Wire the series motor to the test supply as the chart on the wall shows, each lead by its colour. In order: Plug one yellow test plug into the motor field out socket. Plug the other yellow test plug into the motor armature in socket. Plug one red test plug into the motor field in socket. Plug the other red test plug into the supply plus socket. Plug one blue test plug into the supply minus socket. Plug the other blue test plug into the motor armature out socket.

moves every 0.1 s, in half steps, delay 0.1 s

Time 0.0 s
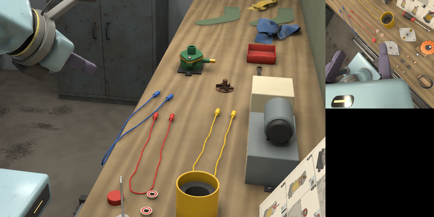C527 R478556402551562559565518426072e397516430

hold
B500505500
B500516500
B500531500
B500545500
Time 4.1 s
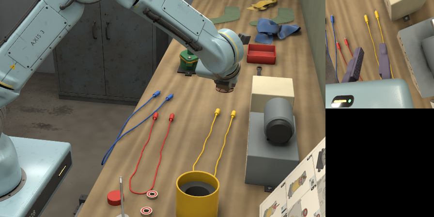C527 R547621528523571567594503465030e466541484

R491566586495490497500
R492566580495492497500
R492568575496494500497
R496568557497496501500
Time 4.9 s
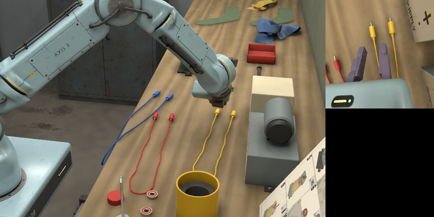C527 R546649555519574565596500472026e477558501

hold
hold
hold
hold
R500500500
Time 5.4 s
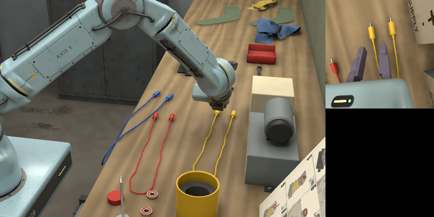C527 R546651556519574565596500472026e478560501

R501506507
R501516518
R500526529500498500500
R499534535
R500536533500498500500
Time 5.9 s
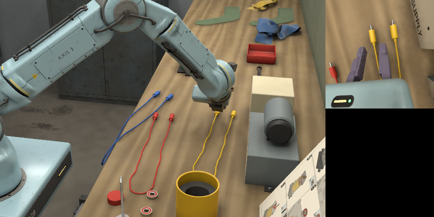C527 R546654560518574565596500473026e480563503

R498532528
R498526519
R496522509
R497514505
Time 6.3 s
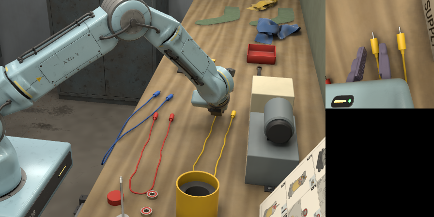C527 R546661566518574565597500474026e482569507

R499506502
hold
R500500500500500500474
hold
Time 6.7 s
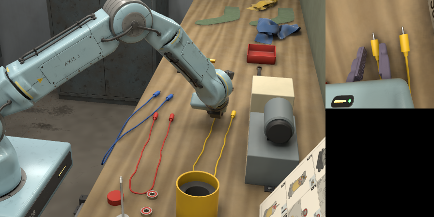C527 R545663566518574565596500474026e482570507

hold
hold
hold
hold
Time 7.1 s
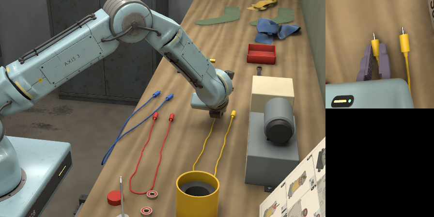C527 R545663566518574565596500474013e482570507

hold
hold
R498480499500504500500
R496456498500512500500
R494428495497520501500
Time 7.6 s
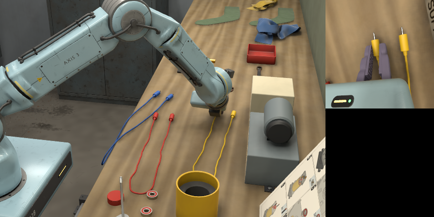C527 R545660566519573565596500472012e482569507

R492414488497528501500
R489420475497534501500
R484440462497538501500
R484458453497538501500
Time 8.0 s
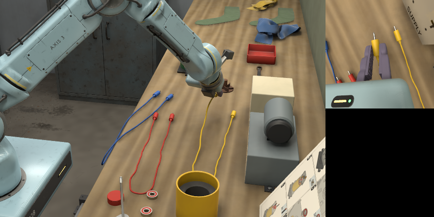C527 R543643562532575558587500451012e471555508

R482466448497538501500e452452495
R484476444497538501500e457460493
R484482444499538502500e463466490
R486490441499538502500e469472490
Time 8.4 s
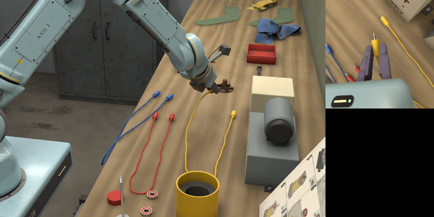C527 R539637551547576545570500428012e461544506

R488496440500538500500e472478504
R491504443498538499500e469488525
R494510442498538499500e468498545
R498516442500538500500e472508555
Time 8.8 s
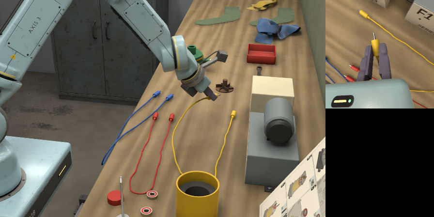C527 R537636539556576532550500413012e454539507

R501520441501538498500e479518561
R501526441499538497500e485526561
R503528442500538496500
R507532442500538496500
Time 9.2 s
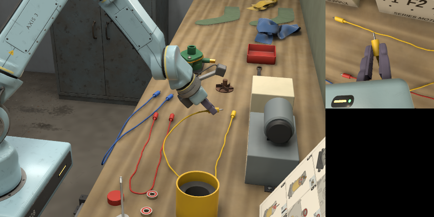C527 R537641525564576513520500402012e449542519

R514532447499538497500
R527534455499536497500
R537534467499532497500
R540530479501524498500
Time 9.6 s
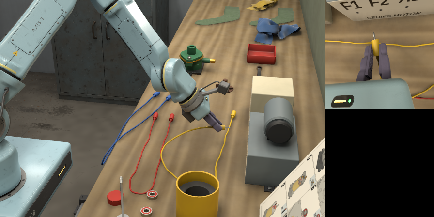C527 R540648515567574497495500400012e451551530

R534520489501516498500e524536515
R519510493501510498500
R505504498
R500500500500500500500
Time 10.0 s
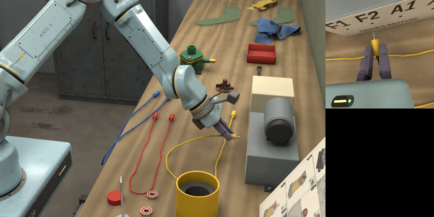C527 R547653512567574488481500402012e456559533

hold
R502500501
R504502500
R509504500
R510506498
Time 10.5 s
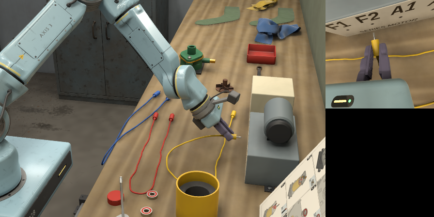C527 R547653512567574488481500402012e457559533

R510506498
R509506500
R511504501
R512500499
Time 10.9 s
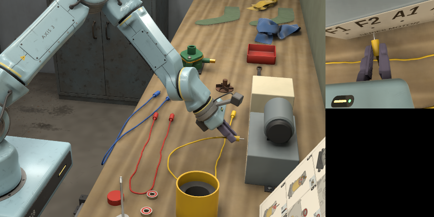C527 R550654511567574488481500402012e459560532

R511500496
R510500498
R512500499
R514500498
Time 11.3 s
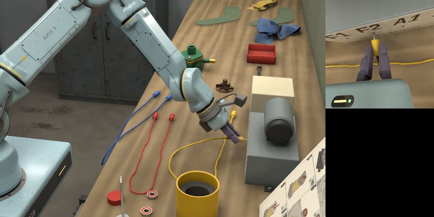C527 R552654511567574488481500402012e460561531

R514502498
R512502499
R514502498
R517502497
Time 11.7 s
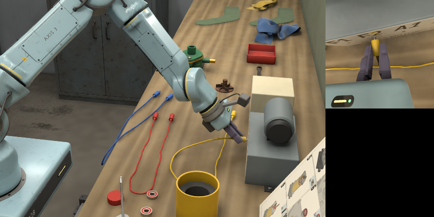C527 R554654511567574488481500402012e462561529

R519502498
R519502498
R524502496
R528502496
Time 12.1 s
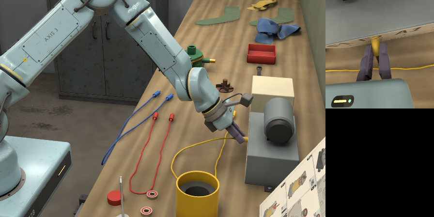C527 R555654510566574488482500402012e464560527

R503502499501500498500
hold
hold
hold
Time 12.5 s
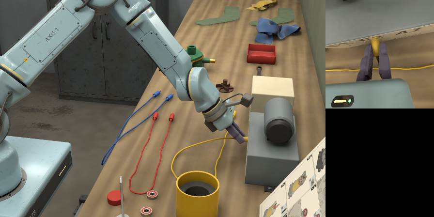C527 R555654510566574488482500402012e463560527

hold
hold
R501502498499502497500
hold
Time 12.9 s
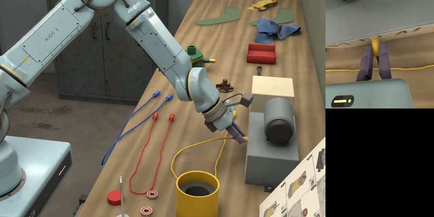C527 R555654510566574488482500402012e463560527

hold
hold
R498502499
R496502500
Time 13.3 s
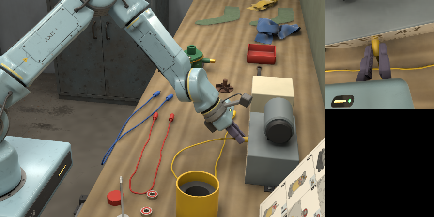C527 R555654510567573488481500402012e463561529

hold
hold
R500500500500500500500
hold
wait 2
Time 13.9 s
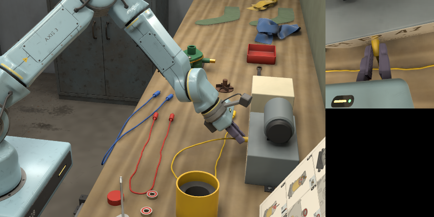C527 R555654510567573487481500402012e462561529

R500500500500500500514
hold
hold
hold
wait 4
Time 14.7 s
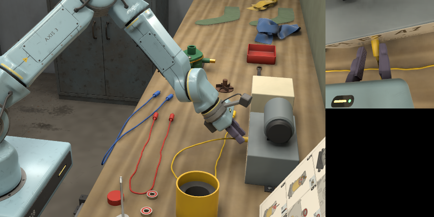C527 R555654510567573487481500402026e462561529

R496494500
R482480501499496502500
R470466504499490502500
R466456513500480500500
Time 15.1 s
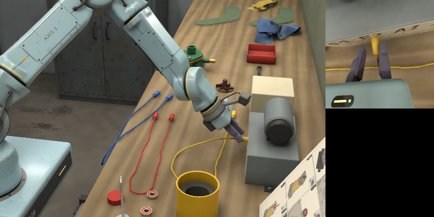C527 R553652510567573488482500402026e461559529

R474458523500472500500
R490474531500466500500
R504494539501462503500
R509502542501462503500
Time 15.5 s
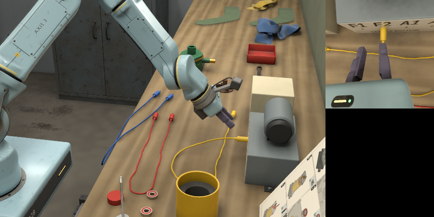C527 R548644514568573499499500400026e455550525

R510502540500464500500
R509502542500464500500
R509504544500462500500
R509502542500462500500
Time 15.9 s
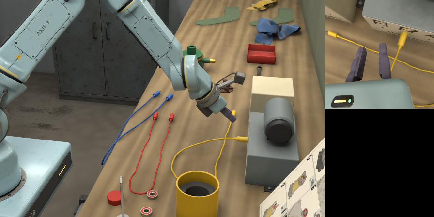C527 R550645524564574520530500404026e460549518

R509504542502462501500
R509504542502462501500
R508504539500464500500
R507502543500464500500
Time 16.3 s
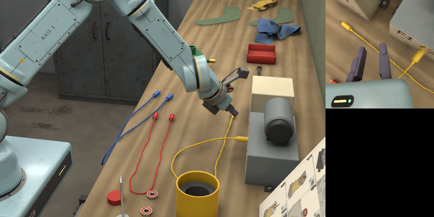C527 R552645533556574537555500417026e465550512

R506504540499462502500
R507504538499462502500
R508504541502462501500
R508504541502462501500
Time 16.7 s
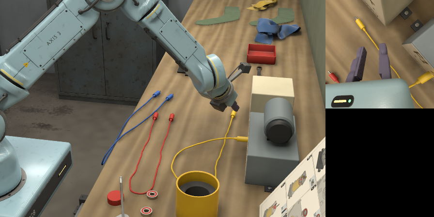C527 R553646541545574549574500433026e470554509

R506508540500462500500
R505520537500464500500
R505530533500468500500
R504534524500476500500
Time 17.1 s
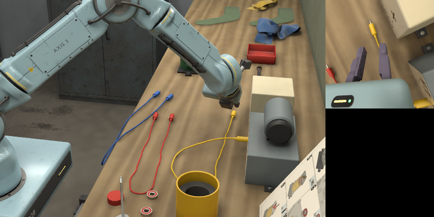C527 R555648551527574561591500459026e476562509

R501530516500484500500
R501516507500492500500
R500504500
hold
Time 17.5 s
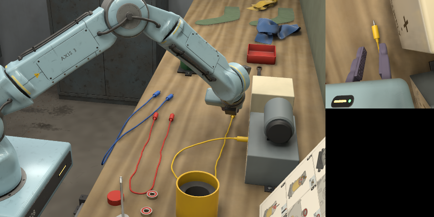C527 R555654554519574564596500472026e481568509

R500500500
R502502505
R505508513500498500500
R508518521
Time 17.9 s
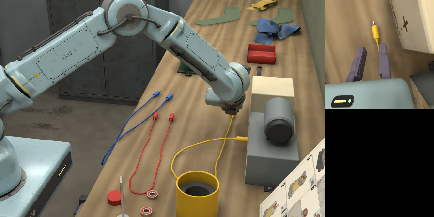C527 R555654555519574564596500472026e481569509

R508526530500498500500
R507526532500498500500
R504524524500498500500
R502522514
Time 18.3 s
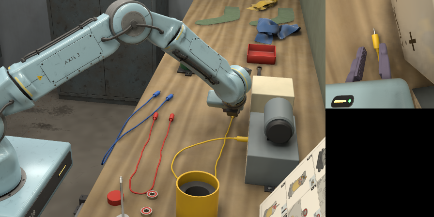C527 R557658560518574565596500473026e483574512

R500520509
R499514506
R501506503
hold
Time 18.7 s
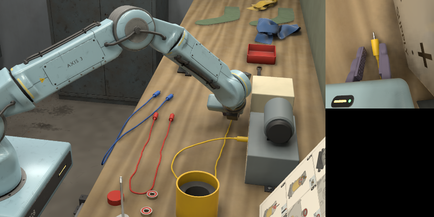C527 R557663563517574565596500474026e484578513

hold
R498500499500500500474
hold
R500500500
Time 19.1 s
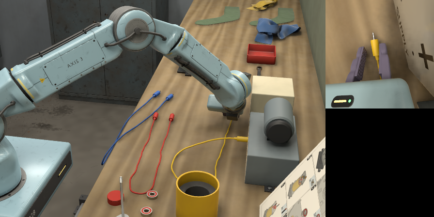C527 R557663563518574565596500474024e484578513

hold
hold
hold
hold
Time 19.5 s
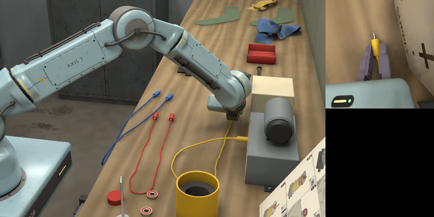C527 R557663563518574565596500474012e484578513

hold
R500480500500504500500
R498456499500512500500
R494428495500520500500
R489414486500528500500
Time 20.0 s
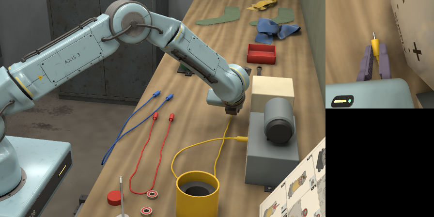C527 R557658563520574564595500470012e482574514

R481420469500534500500
R475438453500538500500e441422499
R471458443500538500500
R469470437500538500500
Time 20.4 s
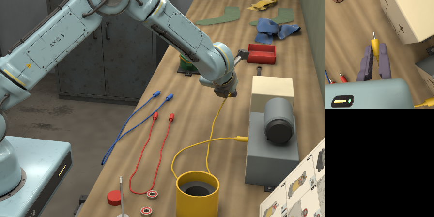C527 R553642557535574557585500448012e470557514

R469478433500538500500
R469482433500538500500
R471490434498538499500
R474498433498538499500
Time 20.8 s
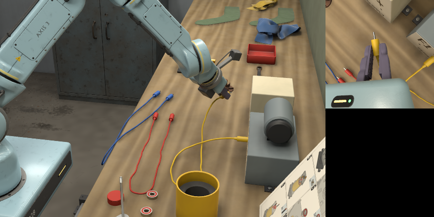C527 R546636541552574544564500423012e461545510

R479504431500538500500
R482510430500538500500
R483518431500538500500
R483524431500538500500
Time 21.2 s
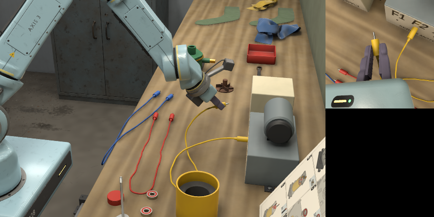C527 R541637528561574530544500410012e454541512

R486526430498538499500
R489530429498538499500
R495534434500538500500
R502534439500538500500
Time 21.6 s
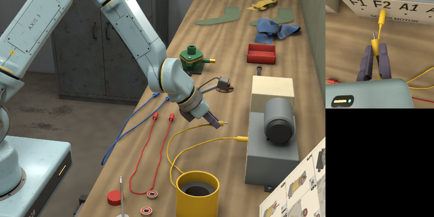C527 R538644510567574508513500401012e452545520

R516534450500536500500
R530534463500530500500
R538530476500524500500
R533522486500518500500
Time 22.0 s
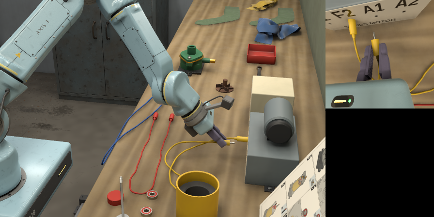C527 R542651501567574493490500401012e457553526

R520512496e512522512
Re501512512
hold
hold
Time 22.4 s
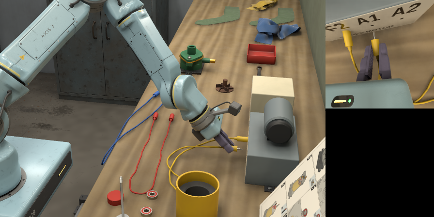C527 R546654499566574488482500402012e460558528

hold
R504500500
R509500500
R512500499
R512500499
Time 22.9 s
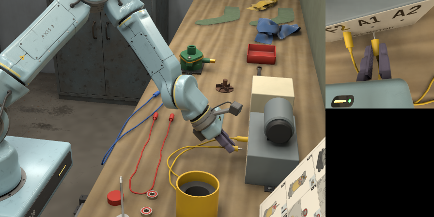C527 R547654499566574488482500402012e461558528

R511500496
R511500496
R512500499
R512500499
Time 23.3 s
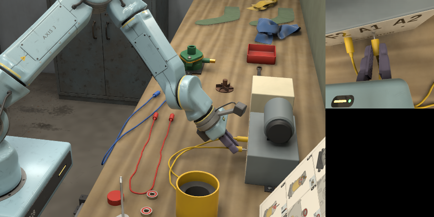C527 R549654499566574488482500402012e463558526

R512500497
R515500496
R514500498
R519500498
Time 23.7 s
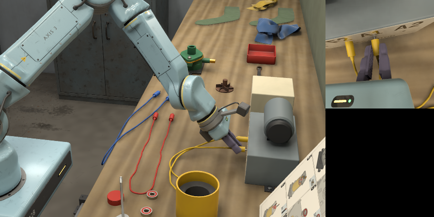C527 R551654498566574488482500402012e464558524

R521500497
R522500495
R522500495499502497500
R527500495
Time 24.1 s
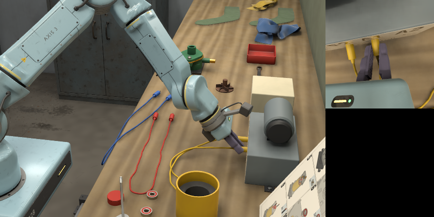C527 R552654498565575488482500402012e465558522

R503502499501500498500
hold
hold
hold
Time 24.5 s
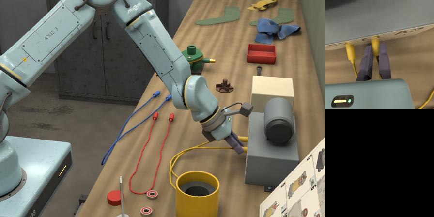C527 R552654498565575489483500402012e465558522

hold
hold
R503500499499502497500
R500500500
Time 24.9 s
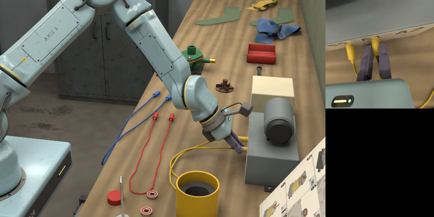C527 R552654498565575488482500402012e465558523

hold
hold
R498500499
hold
hold
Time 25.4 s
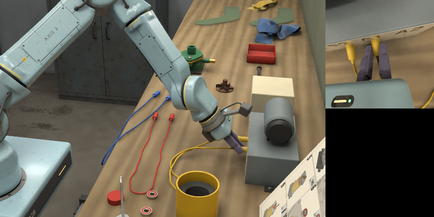C527 R552654498566574488482500402012e465559524

R497500501500500500514
hold
hold
hold
